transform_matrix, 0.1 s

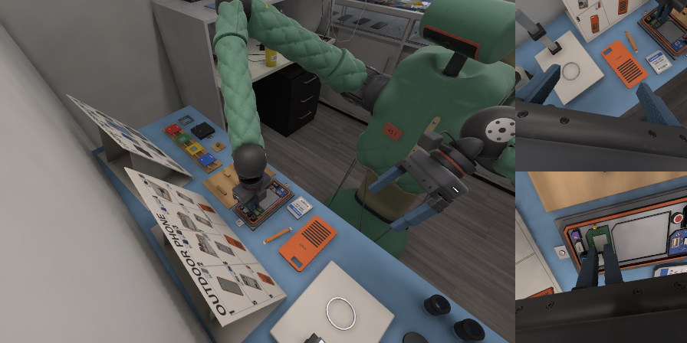R 683 -177 857, 0 0 -100, -100 -5 0, 10. L 553 115 1067, 62 -27 -73, -65 -70 -29, 110. Base. Camera 914 156 1483, -40 -52 -75, -77 64 -4
right matrix: 0.048 -0.999 -0.003 0.683 -0.999 -0.048 0.000 -0.177 0.000 0.003 -1.000 0.857; gripper: 0.010
left matrix: 0.430 -0.654 0.622 0.553 -0.663 -0.697 -0.274 0.115 0.613 -0.295 -0.733 1.067; gripper: 0.110
base: 0.000 0.000 0.000

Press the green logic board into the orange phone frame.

right matrix: 0.048 -0.999 -0.003 0.683 -0.999 -0.048 -0.001 -0.177 0.000 0.003 -1.000 0.857; gripper: 0.007
left matrix: 0.430 -0.654 0.622 0.553 -0.664 -0.696 -0.273 0.115 0.612 -0.296 -0.734 1.066
